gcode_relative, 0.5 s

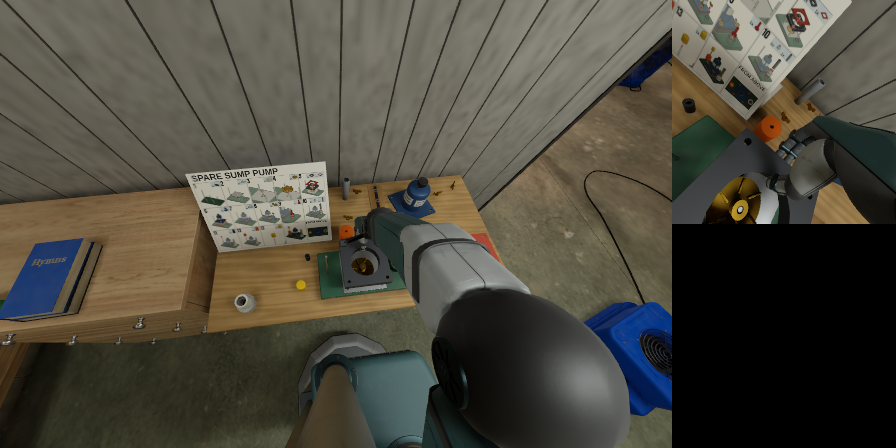R 64 512 967, 0 -27 -96, 2 96 -27, 22, tips 15 28 124, 23 64 125, 6 65 125. Base. Head 83 62. Camera -52 238 1635, 6 47 -88, 99 -12 0

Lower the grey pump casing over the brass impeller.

G91 G1 X-0.2 Y-0.2 Z-5.4 A0.0 B0.0 C0.0 S6.3
M100 (thumb) 1.0 0.0 0.5
M100 (middle) 0.4 1.1 0.6
